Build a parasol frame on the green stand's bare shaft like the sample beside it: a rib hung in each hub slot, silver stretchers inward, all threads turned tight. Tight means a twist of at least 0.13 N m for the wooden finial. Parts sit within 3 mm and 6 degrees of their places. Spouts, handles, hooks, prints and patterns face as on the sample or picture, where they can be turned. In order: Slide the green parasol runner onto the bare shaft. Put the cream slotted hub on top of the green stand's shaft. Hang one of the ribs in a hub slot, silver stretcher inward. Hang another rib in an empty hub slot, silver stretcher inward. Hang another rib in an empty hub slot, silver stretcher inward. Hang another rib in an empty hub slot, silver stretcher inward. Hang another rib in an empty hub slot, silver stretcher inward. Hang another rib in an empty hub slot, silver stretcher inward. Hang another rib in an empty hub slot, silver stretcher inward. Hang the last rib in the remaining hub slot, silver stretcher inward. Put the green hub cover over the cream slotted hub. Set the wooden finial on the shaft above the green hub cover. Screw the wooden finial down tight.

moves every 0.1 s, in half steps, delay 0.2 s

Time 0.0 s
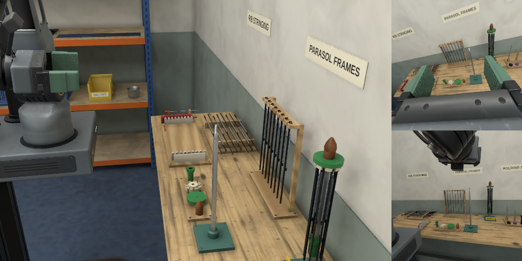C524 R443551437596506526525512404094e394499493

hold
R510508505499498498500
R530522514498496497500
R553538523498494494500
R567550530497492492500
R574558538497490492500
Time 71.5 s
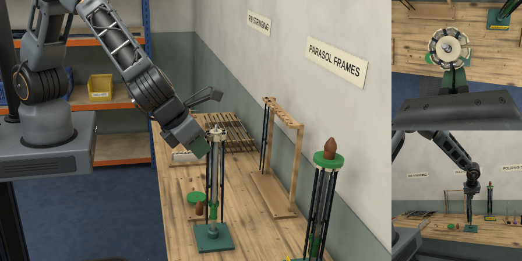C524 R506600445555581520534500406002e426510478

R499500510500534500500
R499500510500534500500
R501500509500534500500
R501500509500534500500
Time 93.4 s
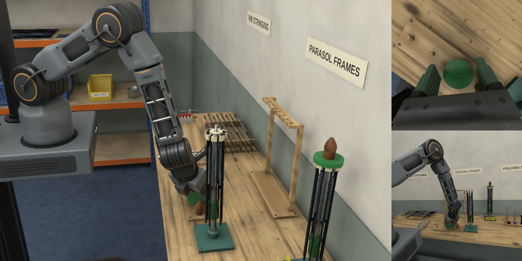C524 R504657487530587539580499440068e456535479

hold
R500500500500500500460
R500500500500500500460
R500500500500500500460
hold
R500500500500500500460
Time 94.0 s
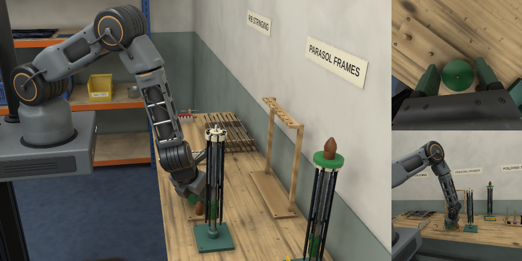C524 R504658487530587539580499440068e457537479

R500500500500500500460
R500500500500500500490
R500500500500500500490
R500500500500500500490
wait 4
R500482500
R500462500500502500500
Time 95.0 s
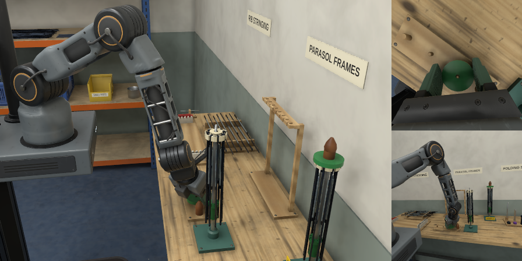C524 R504658487530587539580499440056e457537479

R500438500500506500500
R502418499500510500500
R502404499500514500500
R500398500501516502500
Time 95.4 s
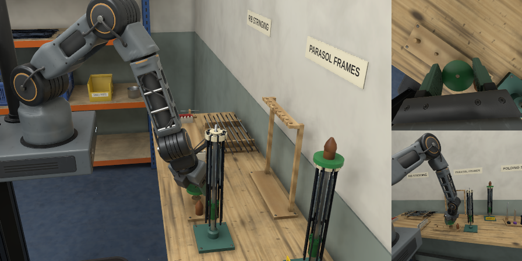C524 R504648487532587538578499437056e453531481

R499394498501516502500
R500396496500516500500
R498398482500516500500
R493404467501516502500
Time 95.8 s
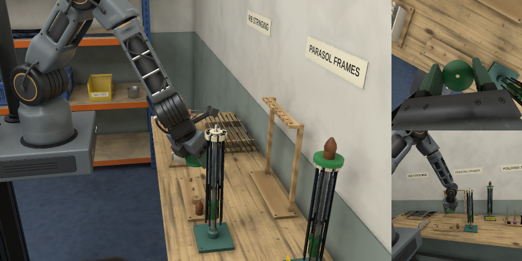C524 R504624486536587534569499428056e440515487

R484414446501516502500
R479426430498516501500
R476432423498516501500
R476436418500516500500
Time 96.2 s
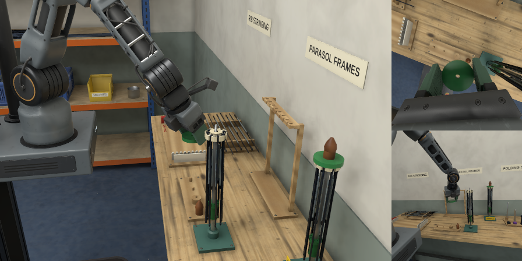C524 R501604477540587530560500420056e425506490

R477438417500516500500
R485440417500516500500
R509448422500516500500
R532460432498516501500
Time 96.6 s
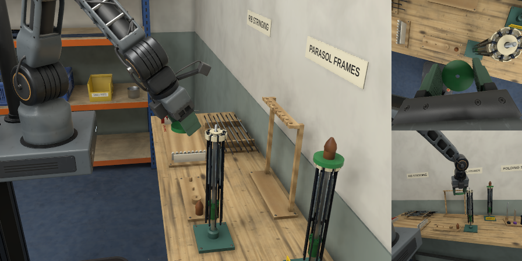C524 R496589459543587524550500413056e416503489

R545476447498514501500
R545488466500510500500
R528496484
R511500495
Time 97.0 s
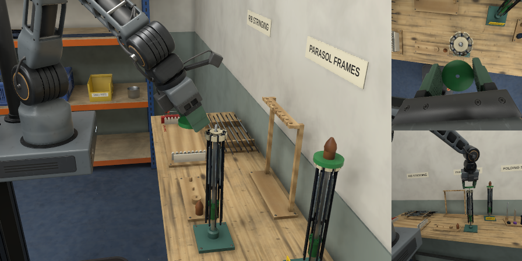C524 R503581446545587520540500408056e418505485

hold
hold
hold
hold
hold
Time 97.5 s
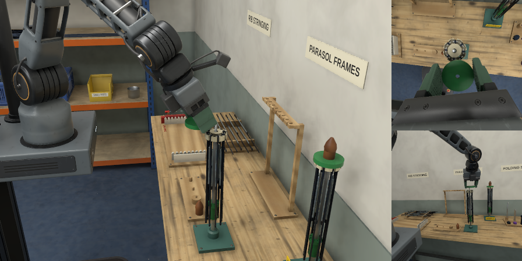C524 R506581444546587519539500408056e421506483

R514498507
R528498513
R535498518
R535498518
R529500512
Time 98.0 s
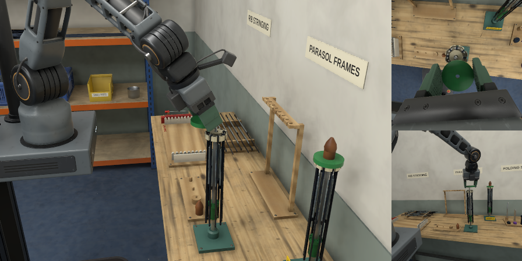C524 R510581446545587519539500408056e423507483

R523504509
R513508506
R504516502
R500520500
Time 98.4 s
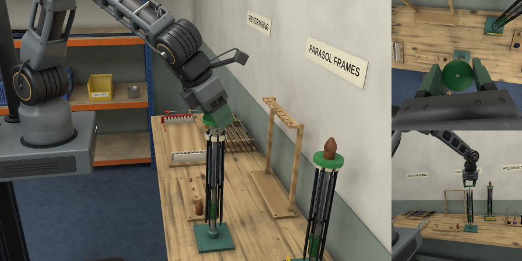C524 R516581449545587519539500408056e426508483

R500522500
R500522500
R500520500500500500512
R500512500
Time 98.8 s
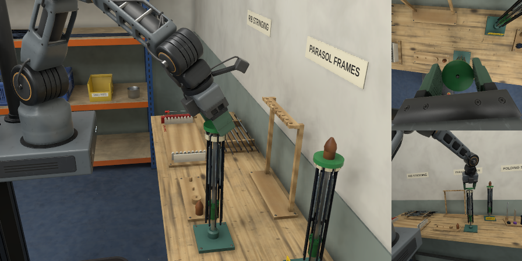C524 R516586449545587519539500408056e428509482

hold
hold
hold
hold
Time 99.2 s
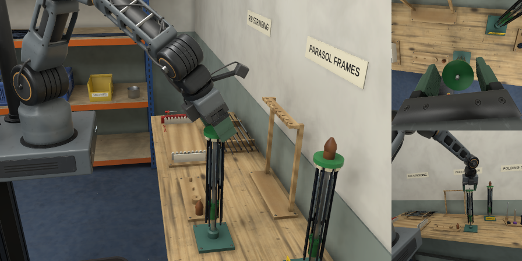C524 R516588449545587519539500408068e428510482

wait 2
R499478498499504503500
R498456501498508508500
R493452512498510511500
R487460525498512511500
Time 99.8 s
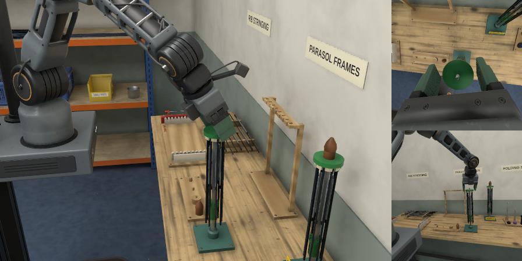C524 R516586449545587519538500407068e428510482

R478476550497514514500
R466492577498514516500
R462504589498516518500
R462514589496518519476
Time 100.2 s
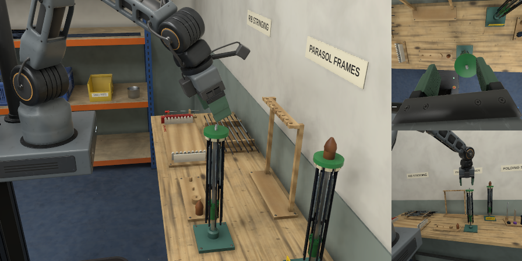C524 R513578455538591513529502404068e423506488

R470540567496518519500
R479568545499520520500
R489590519499520520500
R497600502498518518500
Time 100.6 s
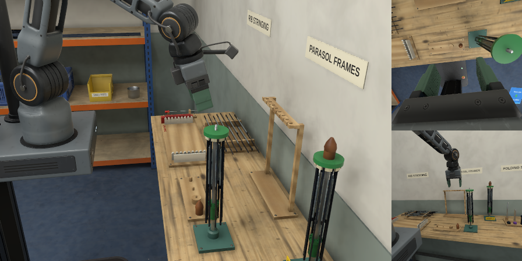C524 R505582474526596507516502401068e417502496

R497604495498516518500
R498606494498516518500
R500604493498514516500
R500602493498510511500
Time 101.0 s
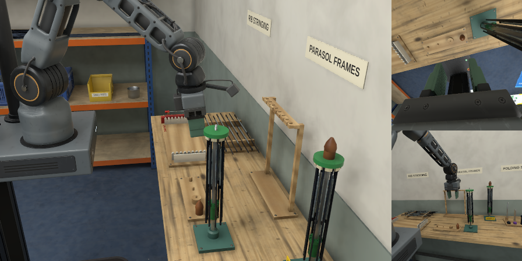C524 R503604476512599502502502400044e429507494

R502602492498508508500
R503604491499506506500
R504604488
R504598488
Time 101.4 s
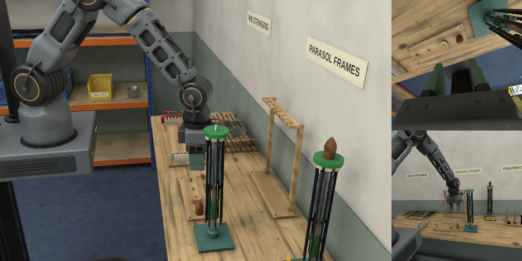C524 R503627474502600500493500400044e444518490

R503580491
R503558493
R500532496
hold
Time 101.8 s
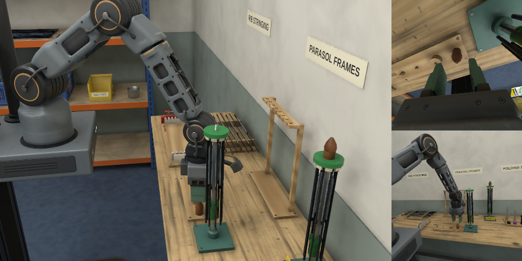C524 R504649471501600500491500400044e455531485

hold
hold
R501514502
R500530504
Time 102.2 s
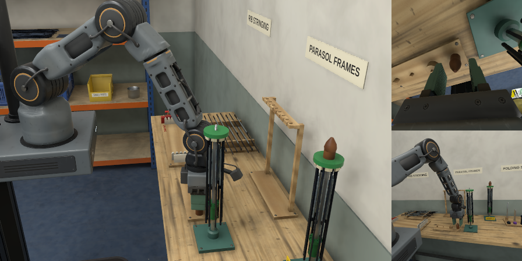C524 R504653471501600500491500400044e457534485

R500534504
R501530502
R500516500
hold
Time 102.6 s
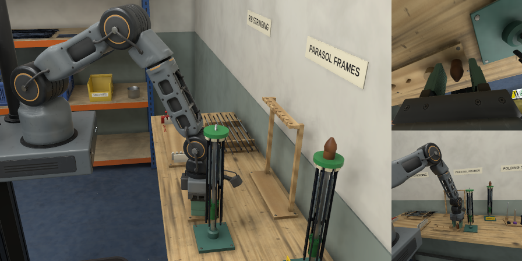C524 R504658471501600500491500400044e459537484

R500500500
R500500500502500499460
R500500500502500499460
R500500500500500500460
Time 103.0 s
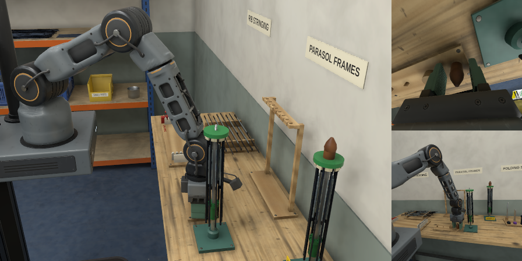C524 R504660472501600500491500400044e460539484

hold
R500500500500500500463
hold
hold
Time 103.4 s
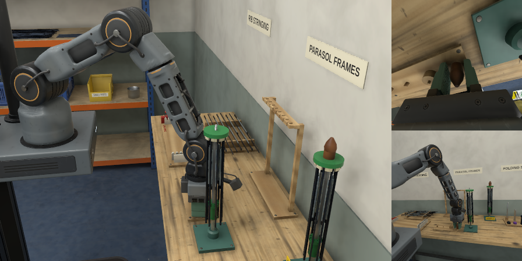C524 R504660471501600500491500400028e460539484

hold
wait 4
R501482502
R499462503
R497442507
